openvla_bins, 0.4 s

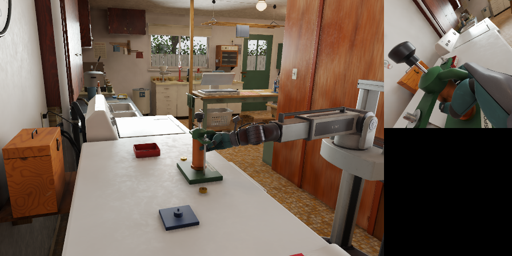R 29 71 1131, -88 36 -29, -36 -13 92, 48, tips 10 16 122, 23 78 123, 4 81 123, -12 82 119, -28 76 107. Base. Camera 1414, 2 -97 -25

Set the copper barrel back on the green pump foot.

127 129 128 127 126 129 141 126 110 132 129 139 129 128 136 129 128 132 128 128 130 128 128 128 128
